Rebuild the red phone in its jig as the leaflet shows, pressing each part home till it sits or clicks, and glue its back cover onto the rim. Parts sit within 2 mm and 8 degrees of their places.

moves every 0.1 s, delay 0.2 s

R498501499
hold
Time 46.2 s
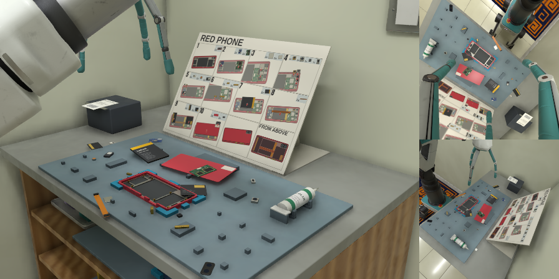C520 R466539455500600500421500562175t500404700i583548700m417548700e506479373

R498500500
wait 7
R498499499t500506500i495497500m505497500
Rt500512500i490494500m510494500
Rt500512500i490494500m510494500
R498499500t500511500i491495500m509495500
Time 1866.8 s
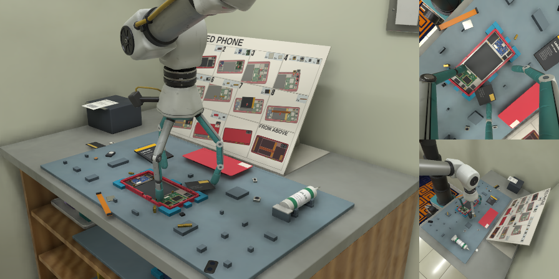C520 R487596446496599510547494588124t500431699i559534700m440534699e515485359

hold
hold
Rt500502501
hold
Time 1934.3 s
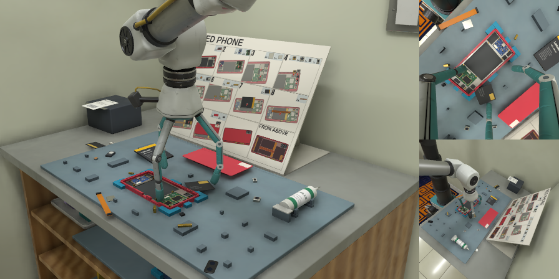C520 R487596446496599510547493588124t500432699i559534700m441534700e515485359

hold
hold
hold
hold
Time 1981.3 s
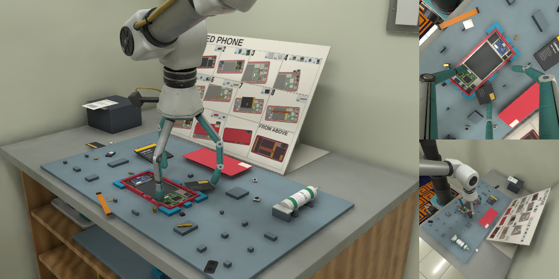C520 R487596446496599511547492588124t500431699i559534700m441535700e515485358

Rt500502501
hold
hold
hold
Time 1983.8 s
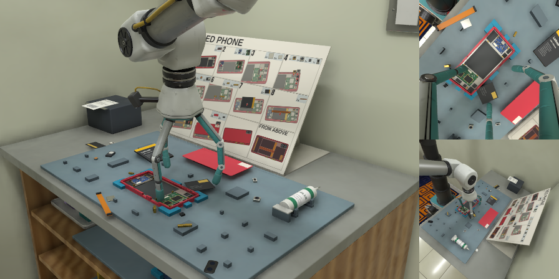C520 R488595445498599512551491585123t500432700i559534700m441535700e515486356

Rt500499500
hold
R499500500
R499505500499500500500
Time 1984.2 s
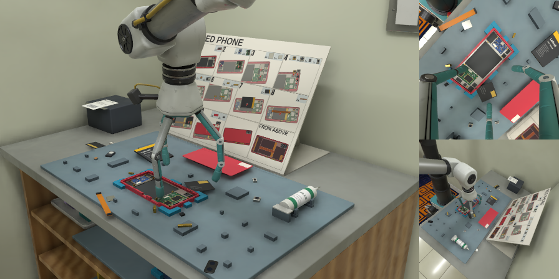C520 R488594446497599512551491586123t500432700i559534700m441535700e515484356

R499509500
R497510501499497500500
R496507502500494500500
hold
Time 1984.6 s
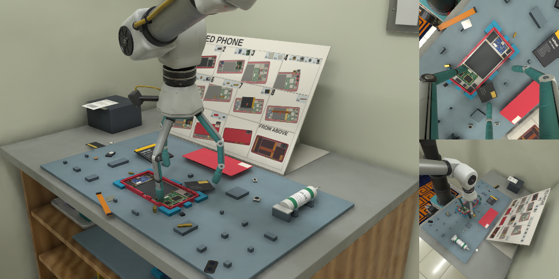C520 R488595446497599512551491586123t500432700i559534700m441535700e515484357

hold
hold
hold
hold
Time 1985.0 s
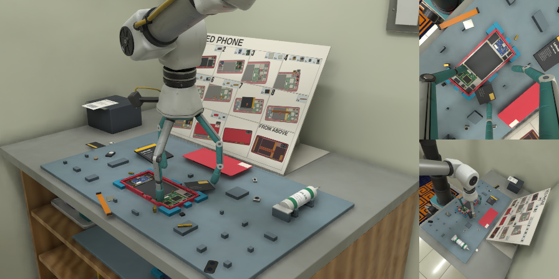C520 R487596446496599511546493588124t500431699i559534700m441535700e515485358

hold
hold
hold
hold
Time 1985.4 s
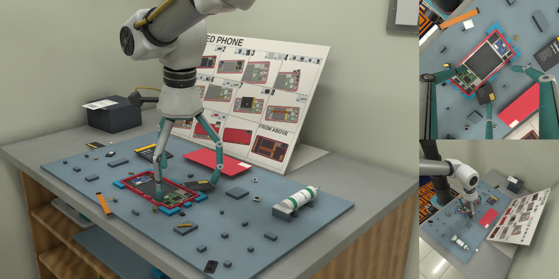C520 R487596446496599510546493588124t500431699i559534700m441535700e515485359

hold
Rt500501501
hold
hold
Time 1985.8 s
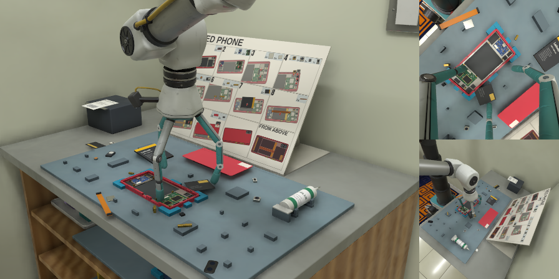C520 R487596446496599510546493588124t500431699i559534700m441535700e515485359

hold
hold
hold
hold
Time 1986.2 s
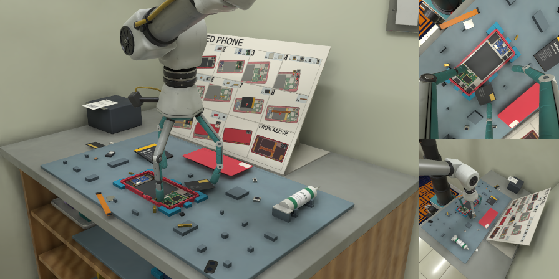C520 R487596446496599510546493588124t500431700i559534700m441535700e515484359

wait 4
Rt500501500
R500499498502503499500
R501494497502505498500
R501493497502505498500
hold
Rt500499500
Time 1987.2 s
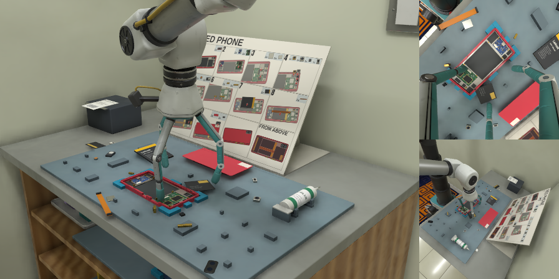C520 R488595446497599511549492587123t500432700i559534700m441535700e515484358

hold
R498504500500500501500
R498509500
R497510501499497501500
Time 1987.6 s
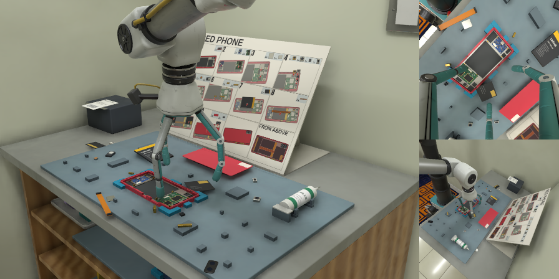C520 R488594446498599512550491586124t500432700i559534700m441535700e515484356

R496508501499495500500
R496505501500495500500
Rt500501500
hold
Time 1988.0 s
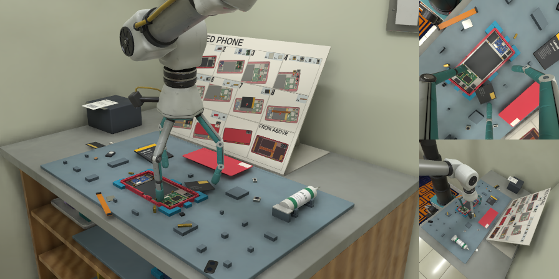C520 R488596446496599511548492588124t500431699i559534700m441535700e515485358

hold
hold
R499504499501500499500
hold
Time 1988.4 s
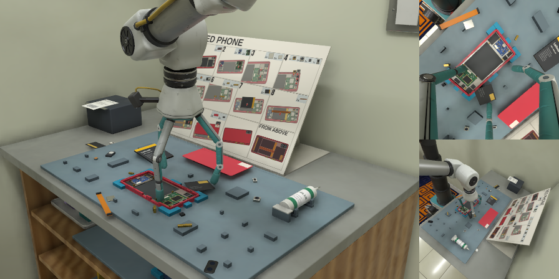C520 R487596446495599511546493588124t500431699i559534700m441535700e515485358

Rt500501501
hold
hold
hold
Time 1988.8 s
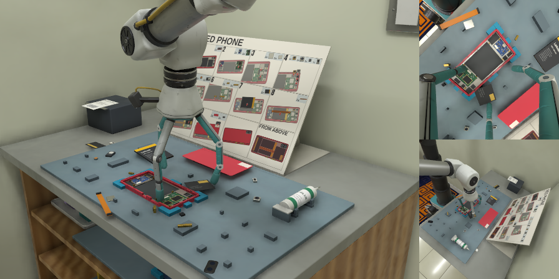C520 R487596446495599510546493589124t500432699i559534700m441535700e515485359

hold
hold
Rm500499500
hold
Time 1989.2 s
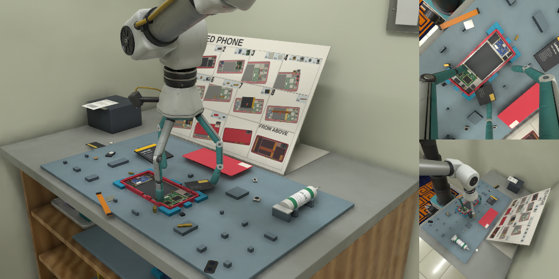C520 R487596446495599510546493588124t500431699i559534700m441535700e515485359

hold
Rt500501501
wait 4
Rm500499499
hold
R499503498
R500498498502503498500t500501500
R501494497502506498500m500500501
R501493497
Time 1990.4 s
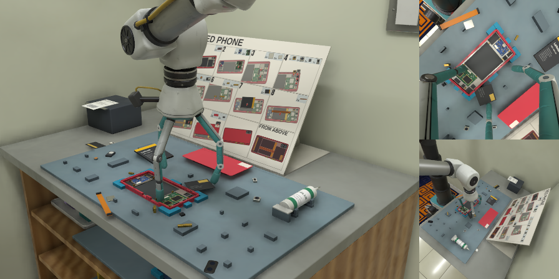C520 R487596446495599510546493589124t500432700i559534700m441534699e515485359

hold
Rt500499500
hold
R498505500
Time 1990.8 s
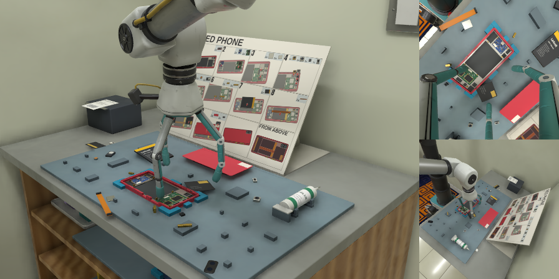C520 R488594445497599512551491586123t500432700i559534700m440534700e515484356

R498509500
R497510501500497501500
R496507502500495500500
R496505501500495500500
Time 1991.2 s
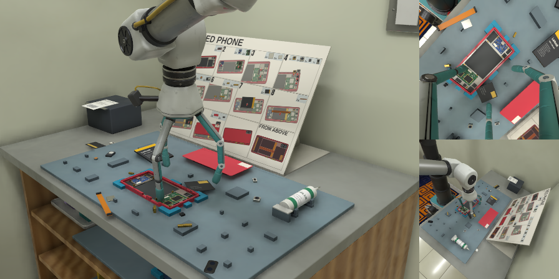C520 R488595446497599512550491586124t500431700i559534700m441534700e515485356

Rt500501500
hold
hold
hold
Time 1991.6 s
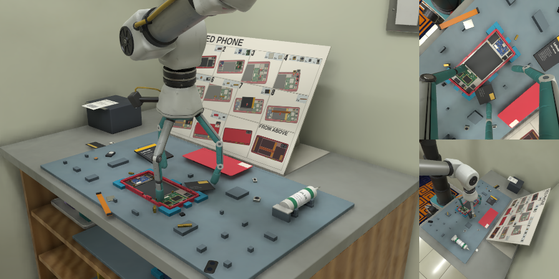C520 R487596446496599511546493588124t500431699i559534700m441534700e515485358

hold
hold
hold
hold
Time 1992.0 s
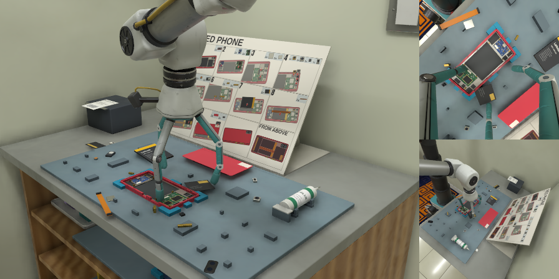C520 R487596446496599510546493588124t500431699i559534700m441534700e515485358

hold
Rt500501501
hold
hold
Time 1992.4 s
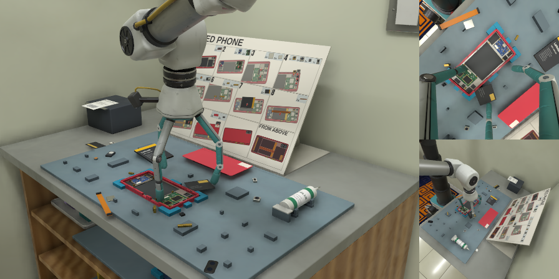C520 R487596446496599510546493588124t500431699i559534700m441534700e515485358

R499504499
hold
hold
hold
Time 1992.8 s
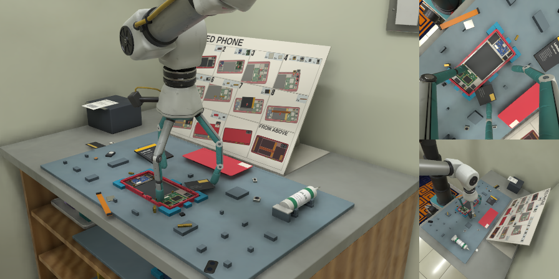C520 R487596446496599510546493588124t500432700i559534700m441534700e515485358

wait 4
R499503499
R500498498502503499500m501500499
R501494497502505498500t500501500
R501493497502505498500
Rm499500501
Rt500499500m499500501
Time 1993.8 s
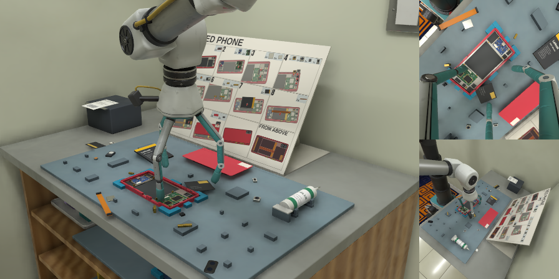C520 R488595446497599511549492587123t500432700i559534700m442534699e515485357

R498501500
R498505500500500501500e500499506
R498509500
R497509501499497501500
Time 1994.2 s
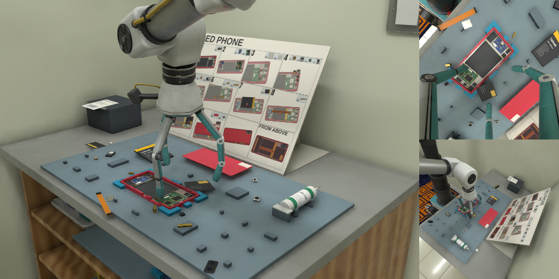C520 R488594446498599512550491586124t500432700i559534700m441534700e515485356

R496507502500495500500
R496505501500495500500
hold
hold
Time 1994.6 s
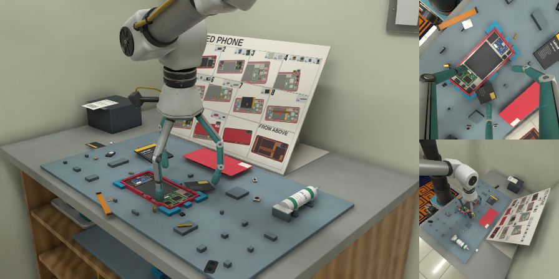C520 R487596446496599511548492588124t500431699i559534700m441534700e515485358

R499504499
hold
hold
hold
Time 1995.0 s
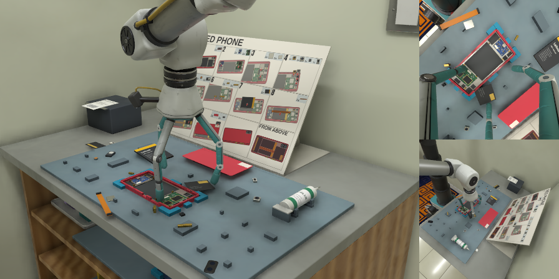C520 R487596446495599510546493588124t500431699i559534700m441534700e515484358

hold
hold
hold
hold
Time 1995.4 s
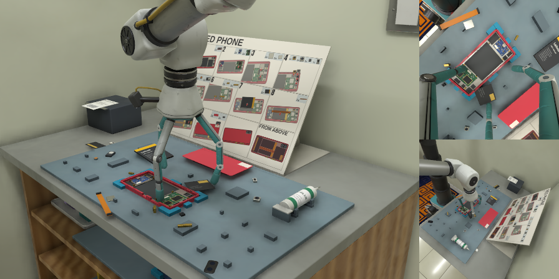C520 R487596446495599510546493588124t500431699i559534700m441534700e515484358

hold
hold
Rt500501501
hold
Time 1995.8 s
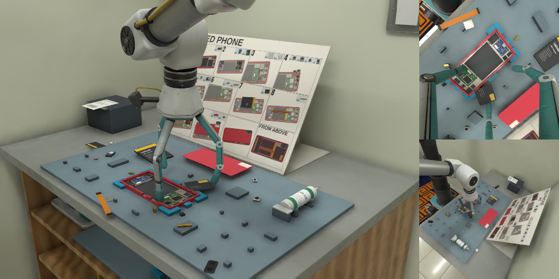C520 R487596446495599510546493588124t500431699i559534700m440534700e515484358

hold
Rt500501500
hold
Rm501500499
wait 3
Rm500500501
R499503499
R500498498502503498500
R501493497502505498500
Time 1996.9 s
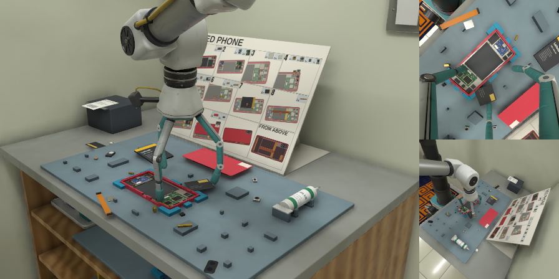C520 R487596446495599510546493588124t500432699i559534700m440535699e515484358

R501493497502505498500
R500494498
Rt500499500
R498500500
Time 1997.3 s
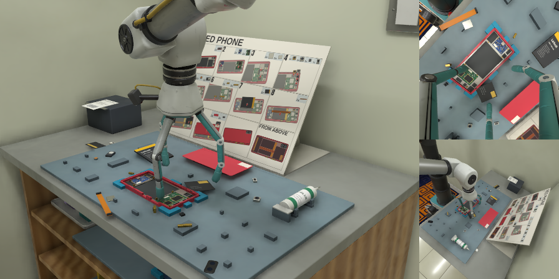C520 R488594445497599512550491586123t500432700i559534700m441535700e515484357

R499505500500500500500
R498509500
R497510501499497501500
R496508502499495500500
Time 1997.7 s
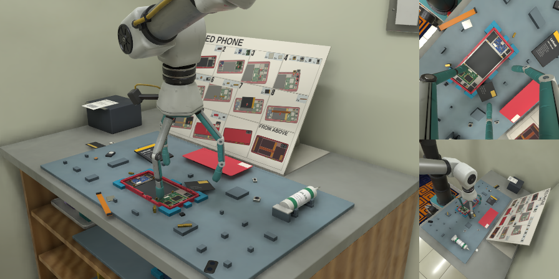C520 R488594446497599512550491586124t500432700i559534700m441535700e515484356

R496505501500495500500
hold
Rt500501500
hold
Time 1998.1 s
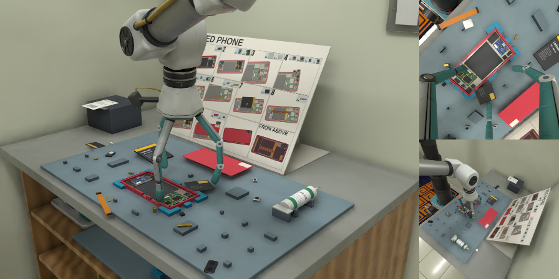C520 R487596446496599511546492588124t500431699i559534700m441535700e515485358

hold
hold
Rt500501501
hold
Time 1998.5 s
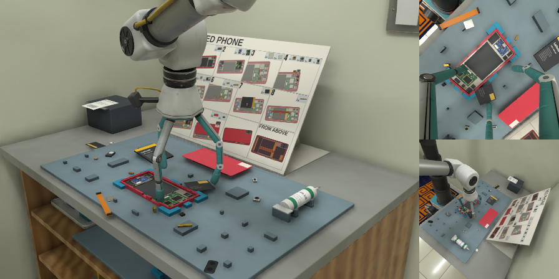C520 R487596446496599511546493588124t500432699i559534700m441535700e515485358

R499504499501500499500
hold
Rt500500501
hold
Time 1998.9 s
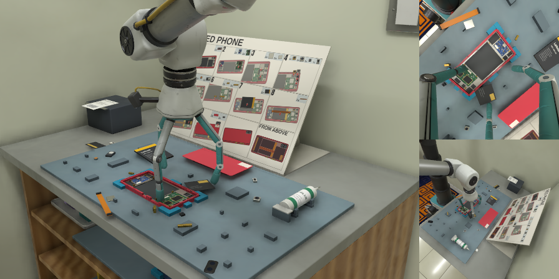C520 R487596446496599510546493588124t500432699i559534700m441535700e515485358

hold
hold
hold
hold
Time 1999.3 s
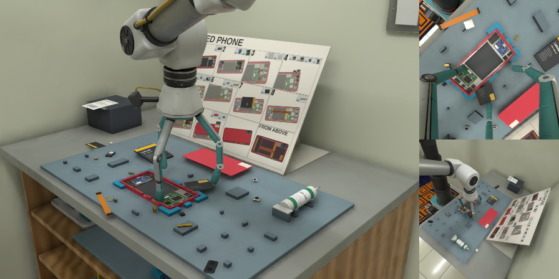C520 R487596446496599510546493588124t500432700i559534700m441535700e515485359

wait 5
R499503499
R500499498502503499500t500501500
R501494497502506498500
R501493497
hold
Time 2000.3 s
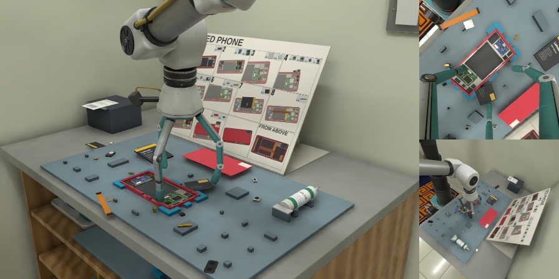C520 R488595446496599510547493588124t500432700i559534700m441535700e515485358

Rt500499500
hold
R498505500
R498509500500500501500
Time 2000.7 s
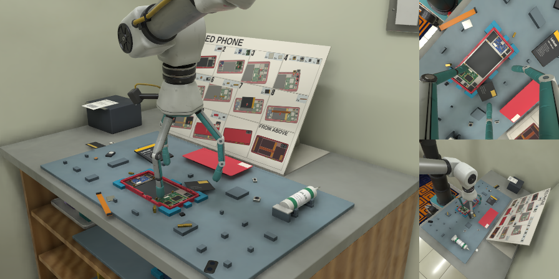C520 R488594446498599512551491586124t500432700i559534700m441535700e515484356

R497510501500497501500
R496507502500495501500
R496505501500495500500
Rt500501500
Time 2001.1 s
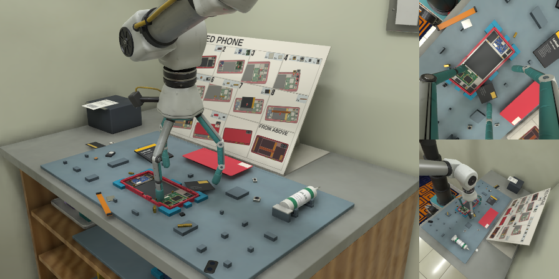C520 R488595446496599512549492587124t500431700i559534700m441535700e515485357

hold
Rt500501500
hold
hold
